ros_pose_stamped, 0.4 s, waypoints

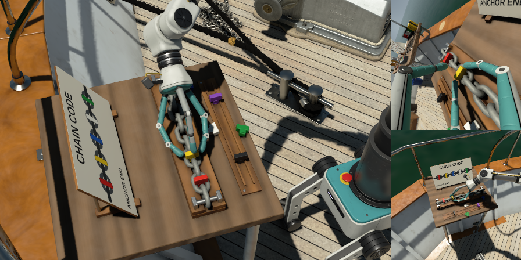R 643 -15 886, 7 85 -53, -1 -53 -85, 41, tips 0 -27 199, 24 12 199, -25 12 199. Base. Camera 882 696 1928, -20 -58 -79, -94 35 -1
pose: {position: {x: 0.6435, y: -0.0145, z: 0.8858}, orientation: {x: -0.874, y: 0.021, z: -0.026, w: 0.484}}
gripper: {position: 0.0413}
thumb: {thumb_x: 0.0000, thumb_y: -0.0270, thumb_z: 0.1988}
index: {index_x: 0.0242, index_y: 0.0120, index_z: 0.1989}
middle: {middle_x: -0.0247, middle_y: 0.0116, middle_z: 0.1991}
base: {forward: 0.0000, left: 0.0000, turn_left: 0.000}

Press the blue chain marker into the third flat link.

pose: {position: {x: 0.6417, y: -0.0200, z: 0.9039}, orientation: {x: -0.880, y: -0.028, z: -0.059, w: 0.470}}
gripper: {position: 0.0374}
thumb: {thumb_x: 0.0000, thumb_y: -0.0249, thumb_z: 0.1990}
index: {index_x: 0.0207, index_y: 0.0119, index_z: 0.1993}
middle: {middle_x: -0.0214, middle_y: 0.0118, middle_z: 0.1992}
base: {forward: -0.0004, left: -0.0007, turn_left: 0.000}
